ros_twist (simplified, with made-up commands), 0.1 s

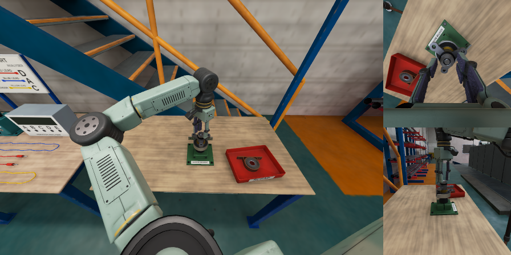R 624 -216 180, 0 0 -100, 95 31 0, 43. Base. Camera 235 -28 602, 69 -25 -68, -34 -94 0

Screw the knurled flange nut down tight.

twist: {linear: {x: 0.002, y: 0.001, z: 0.120}, angular: {x: 0.00, y: 0.00, z: 0.27}}
gripper: {position: 0.078}
cmd_vel: {linear: {x: 0.000, y: 0.000}, angular: {z: 0.00}}
